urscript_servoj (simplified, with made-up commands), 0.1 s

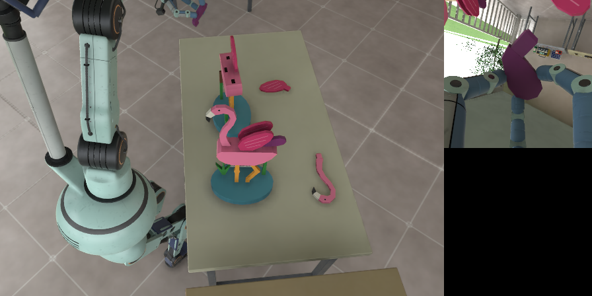R joints -35 14 83 -70 110 39, 444 36 503, 14 -94 -32, 97 7 22, 38, tips 0 -23 145, 29 17 146, -21 12 145. Torso joints 187. Base. Camera -250 -648 1201, 41 36 -84, 64 -77 -1
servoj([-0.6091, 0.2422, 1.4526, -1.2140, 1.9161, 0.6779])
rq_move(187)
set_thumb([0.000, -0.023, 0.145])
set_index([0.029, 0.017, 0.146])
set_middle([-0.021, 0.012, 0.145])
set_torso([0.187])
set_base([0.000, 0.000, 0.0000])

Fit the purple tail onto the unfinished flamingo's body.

servoj([-0.6259, 0.2374, 1.5489, -1.3316, 1.8546, 0.6660])
rq_move(214)
set_thumb([0.001, -0.020, 0.144])
set_index([0.008, 0.008, 0.138])
set_middle([-0.007, 0.012, 0.141])
